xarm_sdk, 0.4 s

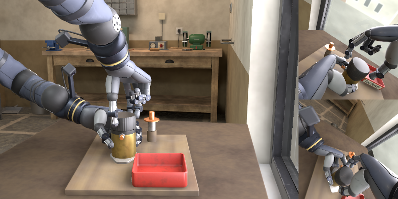R 554 -104 105, 0 0 -100, 61 79 0, 67, tips 15 6 124, 23 88 126, 6 88 126, -10 40 66, -21 39 59. L 553 -98 47, 25 -86 -44, -96 -28 1, 44, tips 15 -13 125, 24 -72 125, 7 -73 125, -10 -42 56, -22 -42 51. Base. Camera 455 -842 294, 20 96 -20, 98 -21 -1
right.set_servo_cartesian([553.6, -103.8, 105.1, 179.9, 0.2, 142.2])
right.set_gripper_position(596)
right.move_thumb(14.7, 5.8, 124.4)
right.move_index(23.4, 88.3, 125.8)
right.move_middle(6.5, 87.9, 125.7)
right.move_ring(-9.8, 39.9, 65.9)
right.move_little(-21.4, 39.3, 59.2)
left.set_servo_cartesian([553.1, -98.1, 46.9, 179.1, -63.9, -73.0])
left.set_gripper_position(390)
left.move_thumb(15.0, -13.4, 124.6)
left.move_index(23.8, -72.0, 125.1)
left.move_middle(6.6, -72.9, 125.4)
left.move_ring(-10.0, -42.2, 56.1)
left.move_little(-21.9, -41.9, 50.8)
base.move(0.0, 0.0, 0.0)

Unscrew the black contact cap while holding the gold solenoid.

right.set_servo_cartesian([552.6, -103.8, 104.5, 180.1, -0.1, 115.2])
right.set_gripper_position(594)
right.move_thumb(14.7, 5.9, 124.4)
right.move_index(23.4, 88.2, 125.8)
right.move_middle(6.5, 88.1, 125.7)
right.move_ring(-9.8, 39.8, 65.9)
right.move_little(-21.1, 39.3, 58.9)
left.set_servo_cartesian([552.5, -98.1, 47.4, 179.4, -63.9, -73.3])
left.set_gripper_position(260)
left.move_thumb(16.5, -47.8, 115.7)
left.move_index(21.5, -55.1, 120.0)
left.move_middle(5.4, -54.1, 118.3)
left.move_ring(-10.1, -42.4, 56.0)
left.move_little(-21.3, -41.4, 51.1)
